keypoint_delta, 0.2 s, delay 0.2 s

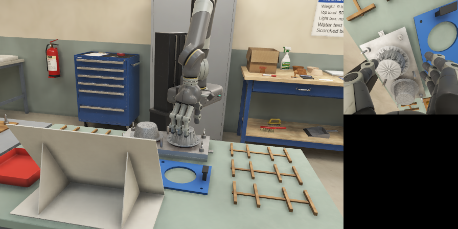R 87 408 1084, 2 100 3, -55 4 -83, 118, tips 0 -72 176, 30 70 178, 0 69 178, -30 69 178. Base. Camera 549, 1 32 95, 100 -4 0

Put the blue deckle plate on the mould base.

R520500438424494539567507485t500499500i500501500m500500500r500500500
